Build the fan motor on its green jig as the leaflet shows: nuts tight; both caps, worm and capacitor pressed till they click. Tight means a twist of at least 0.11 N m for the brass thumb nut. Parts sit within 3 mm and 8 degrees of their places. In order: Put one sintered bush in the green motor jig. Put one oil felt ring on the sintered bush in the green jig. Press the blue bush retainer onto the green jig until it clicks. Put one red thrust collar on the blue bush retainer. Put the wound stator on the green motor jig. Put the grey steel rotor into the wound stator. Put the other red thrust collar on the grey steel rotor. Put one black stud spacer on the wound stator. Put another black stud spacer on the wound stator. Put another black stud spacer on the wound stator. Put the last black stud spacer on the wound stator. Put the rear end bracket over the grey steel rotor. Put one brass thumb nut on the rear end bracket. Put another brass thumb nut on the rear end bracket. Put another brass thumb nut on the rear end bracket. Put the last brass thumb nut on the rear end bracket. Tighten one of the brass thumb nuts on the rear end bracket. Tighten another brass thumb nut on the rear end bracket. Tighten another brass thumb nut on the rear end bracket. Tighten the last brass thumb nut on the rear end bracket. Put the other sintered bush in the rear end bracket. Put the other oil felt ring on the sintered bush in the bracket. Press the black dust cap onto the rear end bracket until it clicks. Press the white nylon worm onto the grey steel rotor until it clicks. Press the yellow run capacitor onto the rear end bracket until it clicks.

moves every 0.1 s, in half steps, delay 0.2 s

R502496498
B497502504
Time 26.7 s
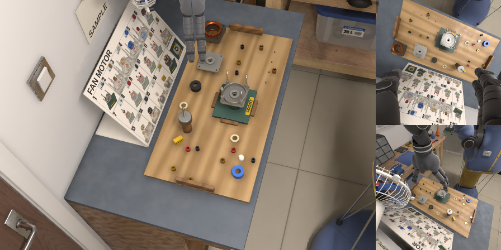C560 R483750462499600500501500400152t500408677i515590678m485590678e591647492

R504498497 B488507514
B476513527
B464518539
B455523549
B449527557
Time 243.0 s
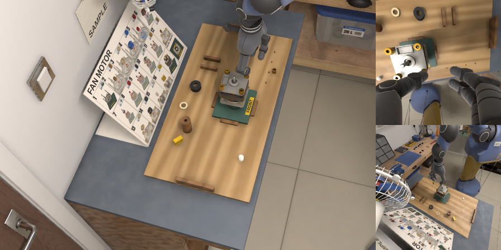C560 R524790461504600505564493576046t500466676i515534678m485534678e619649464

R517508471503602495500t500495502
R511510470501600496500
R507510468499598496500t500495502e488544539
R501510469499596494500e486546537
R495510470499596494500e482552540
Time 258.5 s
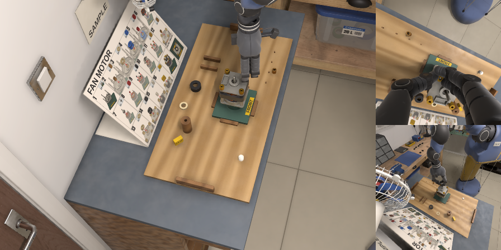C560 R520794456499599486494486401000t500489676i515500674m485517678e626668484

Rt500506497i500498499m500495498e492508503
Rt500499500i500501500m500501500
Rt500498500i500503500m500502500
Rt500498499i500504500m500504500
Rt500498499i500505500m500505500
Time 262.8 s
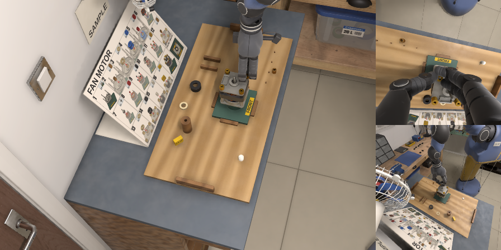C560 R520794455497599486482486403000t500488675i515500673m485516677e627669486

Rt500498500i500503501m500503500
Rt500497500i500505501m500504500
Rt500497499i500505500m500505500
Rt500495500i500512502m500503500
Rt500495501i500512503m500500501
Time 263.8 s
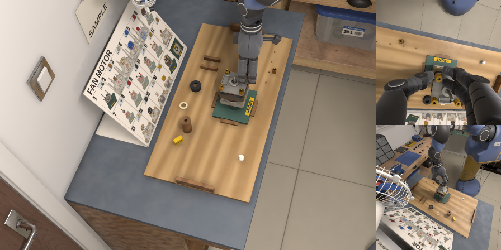C560 R520794455497599486482486403017t500479676i515518678m485520678e627669486

R504498499500494500500
R502494502500460500500
R501492504500424500500
R496492503500406500500e451452441
R496494503500410500500e449454438
R500496500500444500500
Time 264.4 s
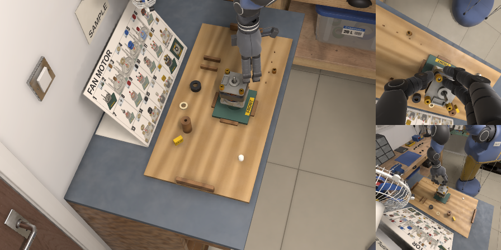C560 R520794456504599486528486405018t500479676i515519678m485520678e621662478

R502498500500478502500t500504500i500497500m500495500
Ri500496500
Rt500505500m500494500
R502498500500502500500t500505500i500496500m500500499
Rt500504500i500496500m500500499
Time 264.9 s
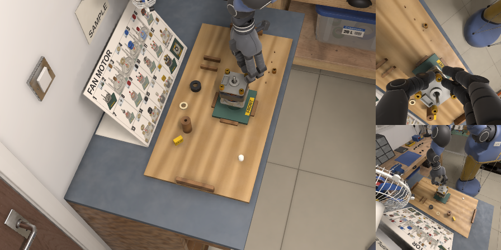C560 R519794456506599488551487415011t500483676i515516678m485517679e617658473

Rt500499500i500496500
Ri500496500
R504496497i500496500
Ri500496500
Rt500504499i500498499m500496499
Rt500511496i500494497m500491497
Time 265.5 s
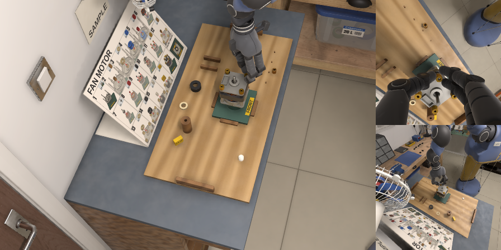C560 R519794456507599488551486415007t500484677i515509678m485518678e617658473

hold
R504496499500504500500t500509496m500491497
R506498497500526500500t500509496i500497499
R505500495500550500500m500490496
R507500495500562500500t500511496i500497499m500489496
R507498495500566500500t500512495i500496499m500487496
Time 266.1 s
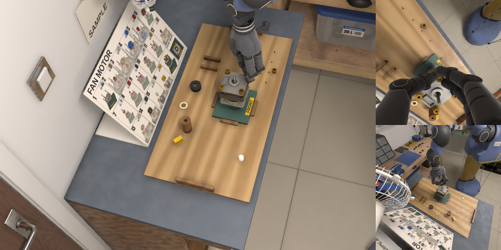C560 R519794456505599487539486409000t500487676i515503675m485517678e620662477

R505498493500564500500t500514494i500495498m500486495e523534537
R505498493500560500500t500516493i500494497m500484494
R503498493500538500500t500518491i500493496m500482492
R503498495500514500500t500515493i500494497m500486494
Rt500505498i500499500m500496499
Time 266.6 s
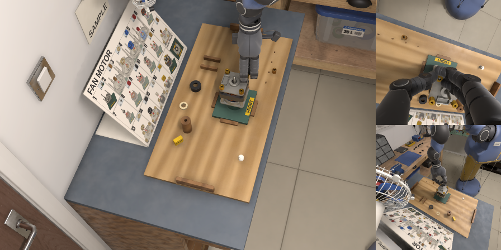C560 R520794455497599486485486402000t500488676i515500674m485516678e627669486

Rt500499500i500502501m500502501
Rt500498500i500503501m500503501
Rt500498499i500504500m500504500
Rt500497500i500505500m500505500
Rt500495500i500513502
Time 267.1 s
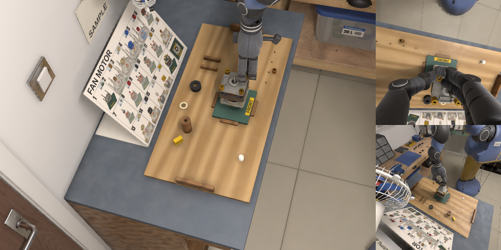C560 R520794455497599486482486403004t500484676i515503675m485518678e627669486

Rt500494501i500513503m500501500
Rt500497501i500511503m500499500
hold
Ri500504501
Rm500499500
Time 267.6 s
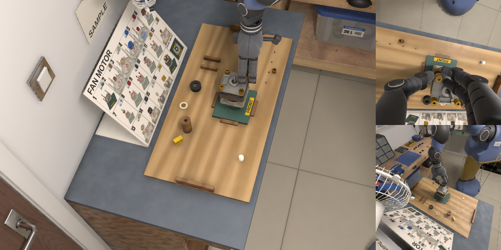C560 R520794455497599486483486403018t500479677i515517678m485521678e627669486

hold
hold
R502494502500460500500
R501492504500420500500m500499500
R496492503500404500500e451452439
R496494503500410502500
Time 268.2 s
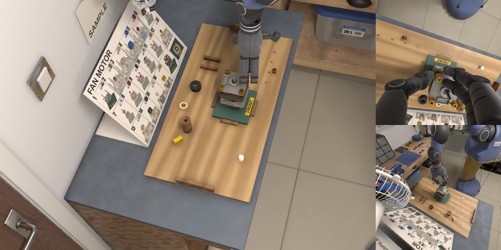C560 R520794455501599486511486402018t500479677i515519678m485520678e623665482

R500496502500444502500
R502498502500480500500t500505500i500496500m500495500
Rt500506500i500495500
Rt500506500i500495500m500498500
Rt500506500i500495500m500500499
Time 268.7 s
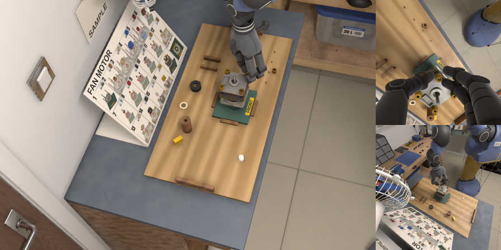C560 R519794456507599488551486415012t500483677i515517678m485518679e617659473

Rt500506500i500495500
Rt500500499i500494500
Ri500494500
Rt500507497i500497498m500495498
Rt500516494i500493496m500490497
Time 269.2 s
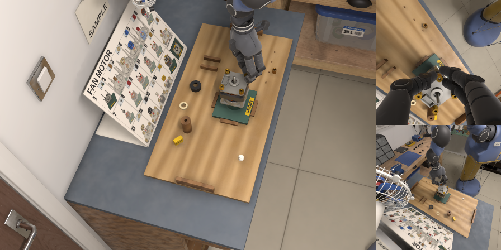C560 R519794456507599488550486415006t500485677i515509678m485519678e617659473

Rt500517494i500493496m500489497
R504496497500504502500t500516493i500494497m500488496
R505498495500526502500t500517492i500494497m500485494
R507500493500550500500t500518491i500494497m500483493
R509500492500562500500t500521489i500493496m500482492
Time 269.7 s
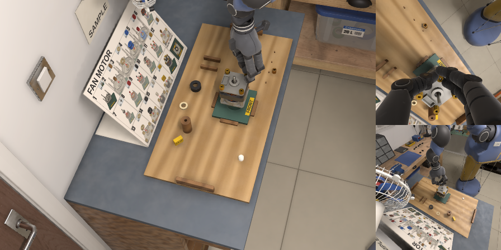C560 R519794456505599488544487411000t500489676i515503675m485518678e619660475

R508500490500564500500t500522489i500492496m500482493
R507498491500564500500t500521489
R503498491500560500500e514532532
R503498491500540500500
Rt500516493i500495498m500486495
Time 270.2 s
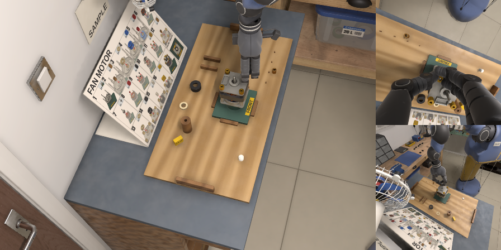C560 R520794455497599486489486402000t500490676i515501674m485517678e626668485

Rt500506498i500498500m500495499
Rt500499500i500501500m500501500
Rt500499500i500502500m500502500
Rt500498499i500504500m500504500
Rt500498499i500505500m500505500
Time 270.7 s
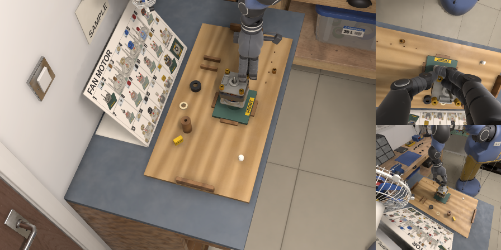C560 R520794455497599487483486402001t500486677i515502674m485518678e627669486

Rt500493499i500512502
Rt500493500i500513503m500501500
Rt500494500i500511503m500498500
Rt500498500m500497500
Rt500501500i500503501
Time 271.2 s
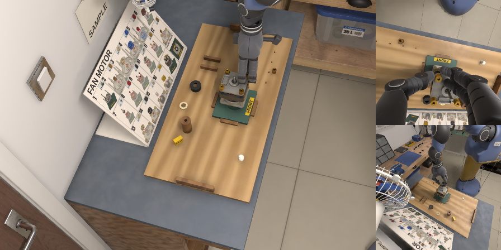C560 R520794455497599486483486402018t500478676i515516677m485522678e627669486

hold
Ri500501500
Ri500501500
hold
R502496500500494500500
R500494502500460500500
R501492504500424500500
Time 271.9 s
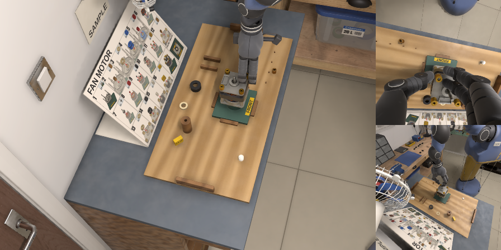C560 R520794455497599486484486402018t500479676i515519678m485520678e627669486

R498492502500408500500e451454439
R496494503500410500500
R500496500500442500500
R502498500t500503500i500497500m500497500
R504498501t500504500i500496500m500496500
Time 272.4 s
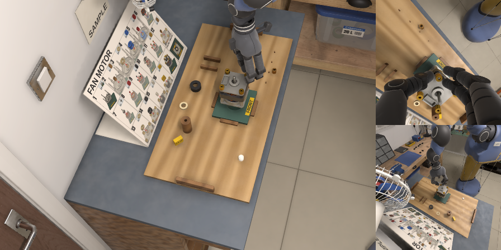C560 R519794456507599488550486414018t500479676i515519678m485520678e617658473

Rt500504500i500496500m500496500
Rt500504500i500496500m500501500
Rt500504500i500496500m500501500
Rt500504500i500496500
Rt500499500i500496500
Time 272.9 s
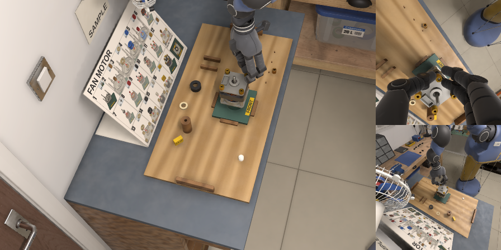C560 R519794456507599488550486415008t500485676i515513678m485518678e617659473

Ri500496500
Ri500495500
Rt500505499i500498499m500497499
Rt500514495i500493496m500490497
Rt500521490i500488493m500484494
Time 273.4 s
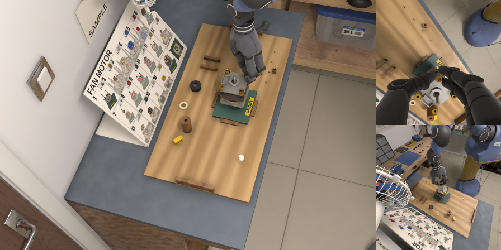C560 R519794456507599488550486415006t500485676i515508678m485518678e617659473

R502496498500504500500
R505498495500526500500t500519490i500492496m500483493
R507500495500550500500
R507500495500562500500i500493497m500482493
R507500493500566500500
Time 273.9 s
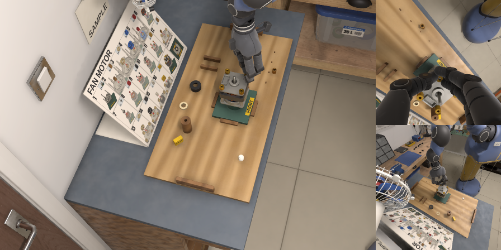C560 R519794456504599487534486407000t500489675i515500673m485517678e620662477

R507500491500566500500t500519491
R507498491500560500500e518534533
R507498491500538500500e507520517
R503500493500516500500t500515493i500495498m500487495
Rt500505498i500498499m500496498
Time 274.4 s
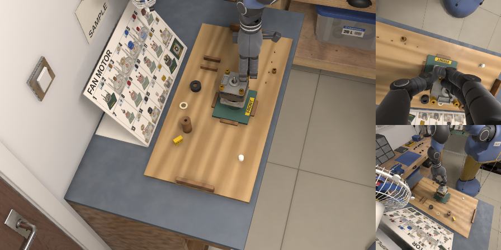C560 R520794455497599486484486402000t500489675i515500673m485516677e627669486

Rt500499500i500501500m500501500
Rt500498500i500502500m500502500
Rt500498500i500504500m500503500
R504500497t500497499i500505500m500505500
Rt500495500i500513502
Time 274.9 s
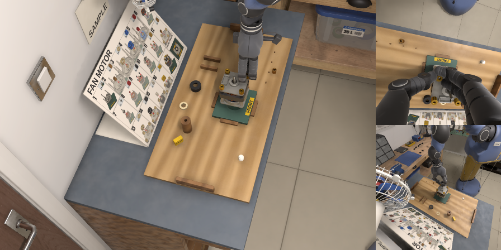C560 R520794455497599486482486403002t500485676i515502674m485518677e627669486

Rt500494501i500513504m500501501
Ri500511503m500498500
Ri500507502m500498500
Rt500499500i500504501m500499500
Rt500501500
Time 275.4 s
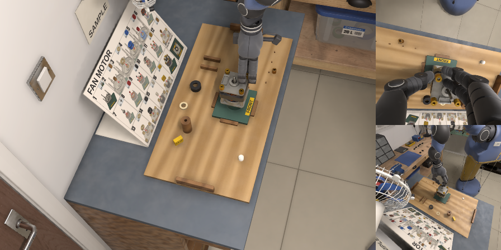C560 R520794455497599486482486403017t500479677i515517677m485520678e627670486

hold
R502496500500494500500
R502494502500460500500t500499500
R501492504500424500500t500499500
R498492502502406500500
R496494503500410500500e451454437
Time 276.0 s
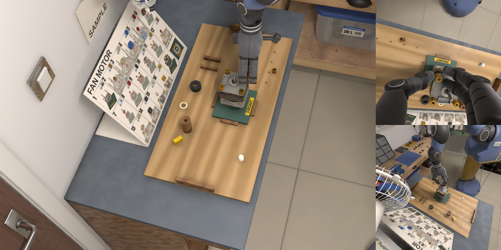C560 R520794455500599486502486401018t500479676i515519678m485520678e623666482

R498496500500442500500
R502498502t500504500i500497500m500496500
Rt500505500i500496500m500495500
Rt500505500
Rt500505500i500496500m500501500
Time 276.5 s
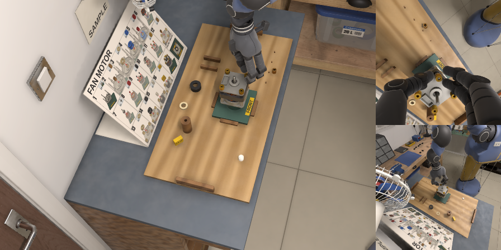C560 R519794456507599488551486415015t500481676i515518678m485518678e617659473

Rt500505500i500496500m500500499
Rt500505500i500496500
Rt500499500i500496500
Ri500496500
Ri500496500m500500501
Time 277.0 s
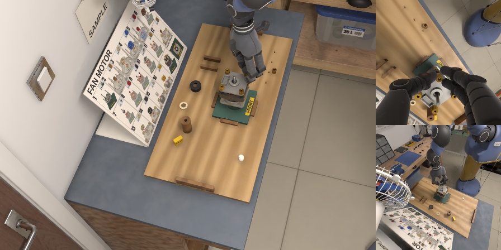C560 R519794456507599488551486415006t500487677i515512678m485518678e617659473

Rt500505498i500498499m500497499
Rt500514494i500493496m500491496
Rt500522490i500488494m500484494
R504496497500504500500t500522489i500487494m500483493
R505498495500526500500t500520490i500491496
R507500493500550502500m500482493
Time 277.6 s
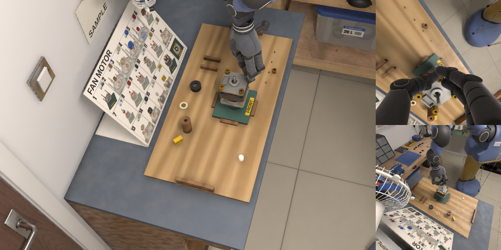C560 R519794456507599488550486414000t500489675i515501674m485517678e617659473

R507500493500562502500
R509500492500566500500
R507500491500566498500
R507500491500560498500t500520490
R505498491500538500500e507522519
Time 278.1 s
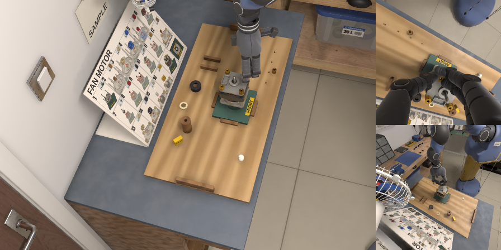C560 R520794456499599486499486401000t500489675i515500674m485517677e625667484

Rt500515493i500495497m500487495e499510506
R501500494500504500500t500505498i500498499m500495499
Rt500499500i500501500m500501500
Rt500498500i500502500m500502500
Rt500498499i500504500m500504500
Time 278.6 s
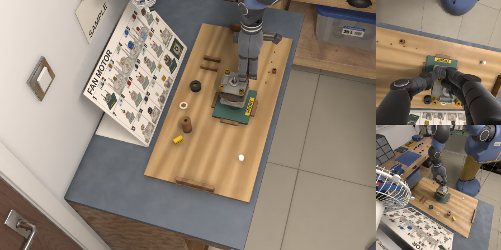C560 R520794455497599487482486403000t500487676i515501674m485517678e627669486

Rt500497499i500505500m500505500
Rt500494500i500512502
Rt500494501i500513503m500501500
Ri500511503m500498500
Ri500507503
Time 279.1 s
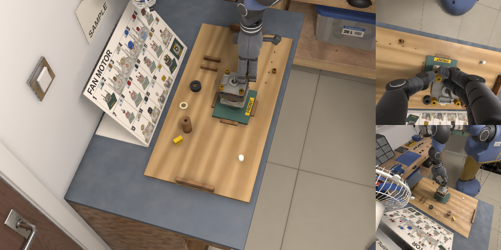C560 R520794455497599487482486403016t500480676i515514676m485522678e626670486

hold
Ri500502501
hold
R504494499
R504480499
R504462499
R502450498
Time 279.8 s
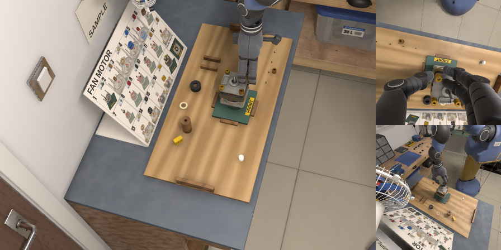C560 R520794455497599487482486403018t500479676i515519678m485520678e627669486

R502448498500492500500t500496500i500505500m500505501
R499462496503458506500t500487500i500514500m500513501
R495480495506422511500t500486500i500515500m500514500e485458460
R492492491508404511500m500510500e477452451
R492494491508400511500e477456451
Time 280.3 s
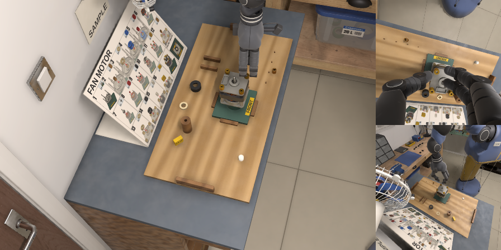C560 R520784454497599487503488401034t500471677i515527678m485528678e628661479

R492496491508398511500
R493496493508398511500
R493496493508400511500
R495496493508400509500
R494494491509398507500e476464441
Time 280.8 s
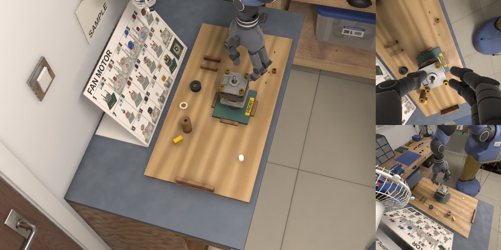C560 R517783453497600493582498443048t500464676i515535678m485534678e623649466

R492496491509398507500e473464438
R492496491509400505500
R493496493509400503500
R495496493509400503500
R495496493509402503500e480490469
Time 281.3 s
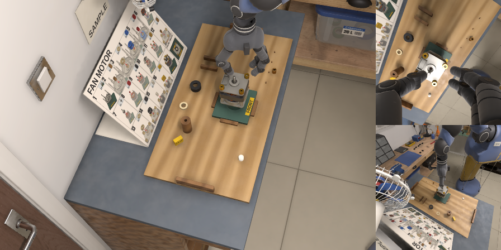C560 R514783451497600499595504532048t500464676i515535678m485534678e617639449

R495496493508404501500e483502493
R495496493508406499500e482508501
R495498493510404496500e482510501
R494496491510404496500e482510499
R494496491510404496500e481508497
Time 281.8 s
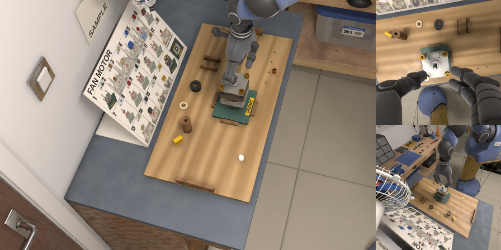C560 R512783449496600504534498594048t500464676i515535678m485534678e614637443

R495496493509404494500e481506497
R497504494507428495500e479514510
R500514498504466497500e482524523
R502520500e483528533
R502518498e485528533
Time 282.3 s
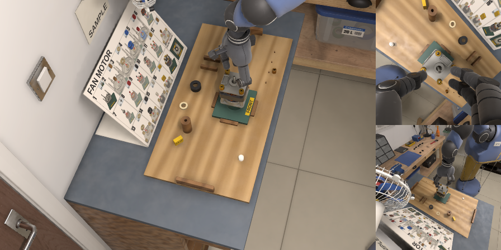C560 R510784448495600508459490591048t500464676i515535678m485534678e611639444

R504510497e488522524
hold
hold
hold
R502500500
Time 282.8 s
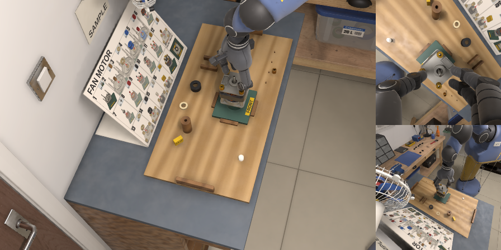C560 R509788448495600508458490590048t500464676i515535678m485534678e610642449

R502508500e487518518
R504516499500506500500e486530537
R514512500500534500500e492538550
R521510503500564500500
R527508503502582500500
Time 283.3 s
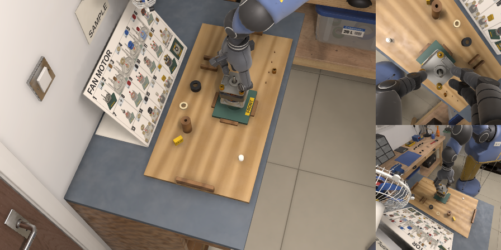C560 R510789448496600508462491592047t500465676i515535678m485534678e610646455

R531508501504594499500t500497502
R532508495504602499500
R531508489504604499500t500496502
R530508485504604499500
R525508481504602497500t500494502
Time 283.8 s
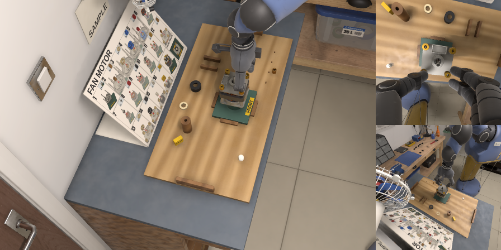C560 R517790447503600507540493591045t500467676i515535678m485534678e612653465

R521508478502600498500
R518508475501598496500t500493503
R511508472501598496500
R507508470501598496500t500492503
R503508471501594496500e482528515
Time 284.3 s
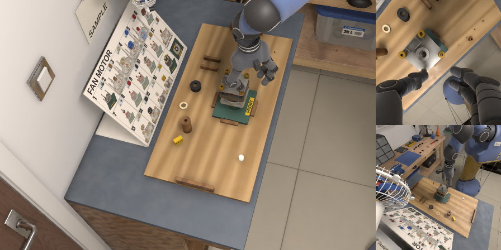C560 R522789441506600501599493515045t500467676i515535678m485534678e614662475

R497508472499590494500t500491502e482524511
R493508473499588494500t500491502e481536520
R490510475497590496500t500490502e483548529
R484510478498594498500
R480510481498596498500
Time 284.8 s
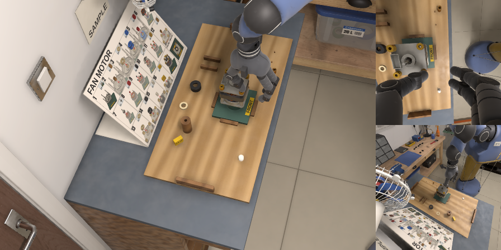C560 R520789434505600495577493437046t500466677i515535678m485534678e613670481

R477510484495596497500t500490502
R474510488496596499500t500490502
R473510495496598499500t500490502
R472510501496600501500
R473510507496600501500
